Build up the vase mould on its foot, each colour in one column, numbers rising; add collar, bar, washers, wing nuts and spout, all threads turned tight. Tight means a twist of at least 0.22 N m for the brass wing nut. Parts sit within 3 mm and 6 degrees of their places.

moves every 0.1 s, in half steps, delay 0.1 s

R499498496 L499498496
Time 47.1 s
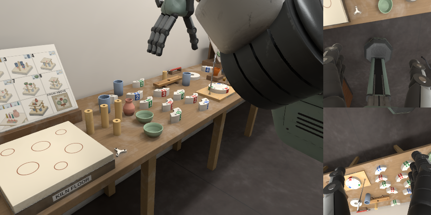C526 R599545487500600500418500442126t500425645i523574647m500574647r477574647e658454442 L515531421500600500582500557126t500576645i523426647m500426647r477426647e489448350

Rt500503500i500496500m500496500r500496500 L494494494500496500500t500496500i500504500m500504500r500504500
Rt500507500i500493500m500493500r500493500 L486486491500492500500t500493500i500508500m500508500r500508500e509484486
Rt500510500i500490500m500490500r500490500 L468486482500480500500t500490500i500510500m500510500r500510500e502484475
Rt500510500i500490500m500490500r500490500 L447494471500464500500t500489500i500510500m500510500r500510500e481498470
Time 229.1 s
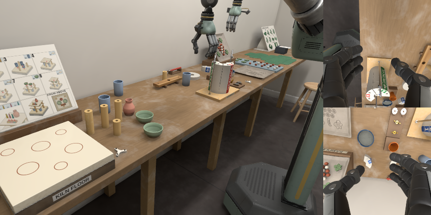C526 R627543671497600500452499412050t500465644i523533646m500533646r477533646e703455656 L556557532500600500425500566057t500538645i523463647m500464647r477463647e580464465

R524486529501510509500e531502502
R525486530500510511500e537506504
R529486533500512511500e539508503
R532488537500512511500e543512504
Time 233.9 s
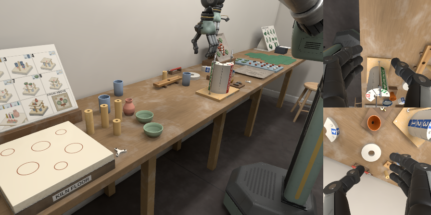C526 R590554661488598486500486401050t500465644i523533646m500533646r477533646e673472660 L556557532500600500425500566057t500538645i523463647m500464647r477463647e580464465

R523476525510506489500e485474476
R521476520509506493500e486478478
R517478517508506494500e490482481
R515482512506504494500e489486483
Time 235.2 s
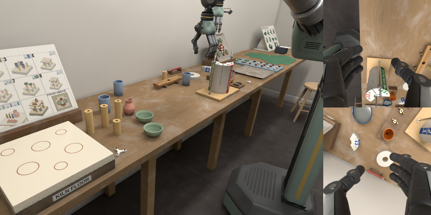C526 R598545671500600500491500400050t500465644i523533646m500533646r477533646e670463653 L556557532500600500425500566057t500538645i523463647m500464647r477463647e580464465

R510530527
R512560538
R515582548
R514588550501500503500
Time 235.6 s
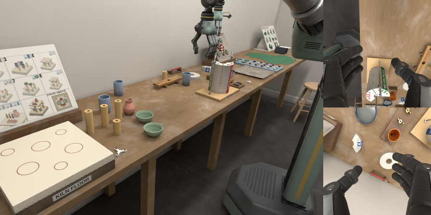C526 R599552677501600500491500400060t500461644i523538646m500538646r477538646e670467656 L556557532500600500425500566057t500538645i523463647m500464647r477463647e580464465

R515596548e496570535
R514594545e491580533
R514592545e489580526
R513594547e485576518
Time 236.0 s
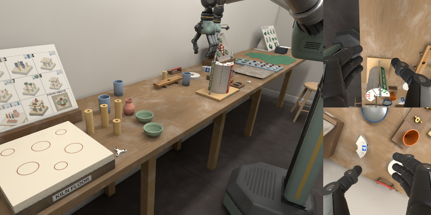C526 R602575689500600500491500400061t500460644i523538646m500538646r477538646e670481663 L556556532500600500425500566057t500538645i523463647m500464647r477463647e580464465

R513594547e483578513
R514592545e482580509
R515590543e478576501
R513584541e474570495
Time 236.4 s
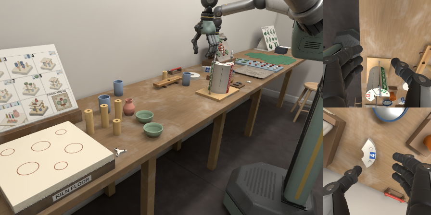C526 R604596699500600499491499400061t500460644i523538646m500538646r477538646e668498666 L555557532500600500425500566057t500538645i523463647m500464647r477463647e580464465

R510564531502500501500e475562493
R506540519
R504518506
hold
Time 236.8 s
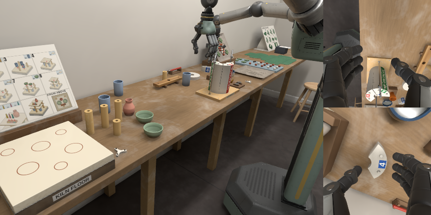C526 R606609706500600500491500400061t500460644i523538646m500538646r477538646e664510665 L556557532500600500425500566057t500538645i523463647m500464647r477463647e580465465

hold
hold
hold
hold
R494510494
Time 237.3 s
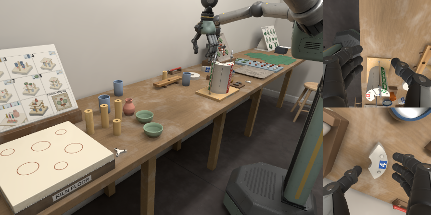C526 R606609706499600500491500400061t500460644i523538646m500538646r477538646e664510666 L556556532500600500425500566057t500538645i523463647m500464647r477463647e580465465

R488526492500498500500
R488550492
R490562492
R496554494
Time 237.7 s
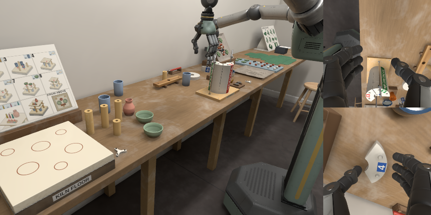C526 R604618705500600500492500400061t500460644i523538646m500538646r477538646e660515663 L556557532500600500425500566057t500538645i523463647m500464647r477463647e580465465

R499536496
R503516499
hold
hold
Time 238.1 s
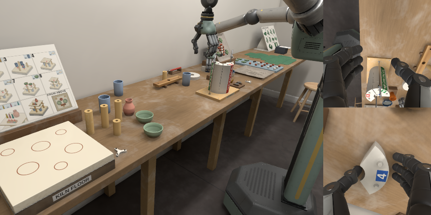C526 R603625705500600500492500400061t500460644i523538646m500538646r477538646e657522660 L555557532500600500425500566057t500538645i523463647m500464647r477463647e580465465

Rt500502500i500498500m500498500r500498500
Rt500505500i500495500m500495500r500495500
Rt500509500i500491500m500491500r500491500
Rt500511500i500489500m500489500r500489500
Rt500511500i500488500m500488500r500488500
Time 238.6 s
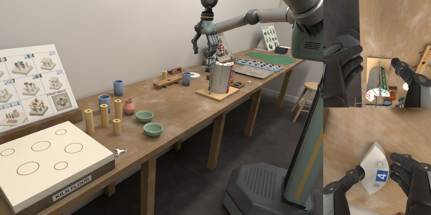C526 R603625705500600500492500400050t500465645i523532646m500532646r477532646e657522660 L555557532500600500425500566057t500538645i523463647m500464647r477463647e580465465

Rt500503500i500499500m500499500r500499500
Rt500513497i500494499m500494499r500494499
Rt500523492i500490497m500489497r500490497
Rt500526490i500487496m500486496r500487496
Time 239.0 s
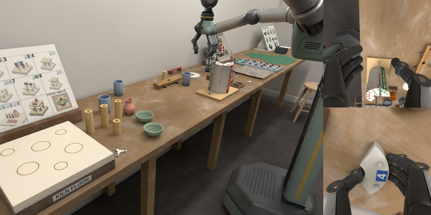C526 R603625705500600500492500400038t500472644i523526646m500527647r477526646e657522660 L556557532500600500425500566057t500538645i523463647m500464647r477463647e580465465

Rt500521492m500485496r500491498
Rt500522491i500486496m500482495r500489497
Rt500521492
hold
Ri500488497m500483496
Rt500521493
R504496495r500490498
hold
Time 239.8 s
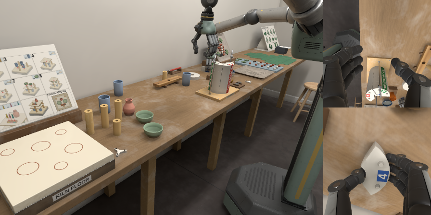C526 R603625705500600500492500400034t500475644i523524646m500527647r477522646e657522660 L556557532500600500425500566057t500538645i523463647m500464647r477463647e580465465

R504496495
Rt500519493i500490497m500485496r500492497
Rt500518494m500486496r500493498
Ri500491498
R503488497t500517494m500487496
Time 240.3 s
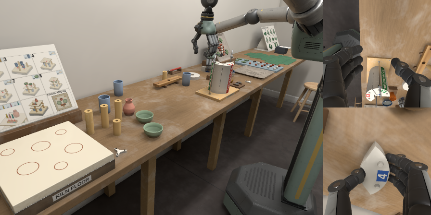C526 R603625704500600500492500400034t500475644i523524646m500526647r477522646e657521660 L556557532500600500425500566057t500538645i523463647m500464647r477463647e580465465

R501472496500498500500t500517495
R500446494500496500500t500516495i500491498r500494498
R498416487500490500500
R493400476500482500500
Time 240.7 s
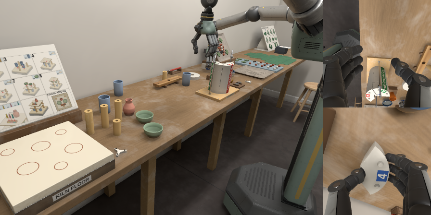C526 R602617704500600500495500400034t500475644i523524646m500526647r477522646e659517662 L555557532500600500425500566057t500538645i523463647m500464647r477463647e580465465

R487396464500472500500
R483406452500460500500
R476412443500450500500e493436489
R470424434498444499500
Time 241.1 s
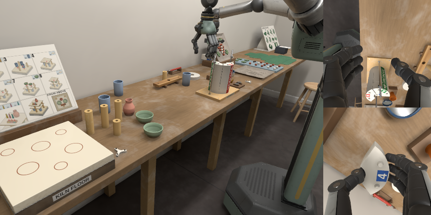C526 R599596696499600500520500402034t500475644i523524646m500526647r477522646e664502665 L556556532500600500425500566057t500538645i523463647m500464647r477463647e580465465

R469438430498440499500t500515495i500492498m500488497
R468450427498438499500
R469460430498438499500
R470464428498436499500
